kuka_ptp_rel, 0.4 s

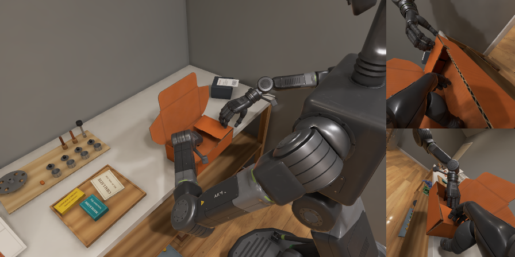R joints 29 54 -51 103 99 -36 -55, 418 -147 902, 18 32 -93, 33 87 37, 51, tips 15 14 125, 21 80 125, 4 80 125, -12 81 122, -27 82 109. L joints 36 25 -54 86 57 -48 -58, 499 40 839, 44 -1 -90, -3 100 -3, 89, tips 15 5 124, 21 -99 126, 4 -99 126, -12 -99 121, -28 -99 105. Torso joints 380. Base. Camera -68 613 1639, 53 -56 -64, -75 -66 -5

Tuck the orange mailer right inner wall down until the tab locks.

R: PTP_REL {A1 0.08, A2 -0.10, A3 -0.01, A4 -0.17, A5 0.06, A6 -0.10, A7 -0.06}
R: GRIP(36.4)
L: PTP_REL {A1 -0.20, A2 -0.32, A3 -0.15, A4 -1.05, A5 0.28, A6 0.68, A7 -0.83}
L: GRIP(88.4)
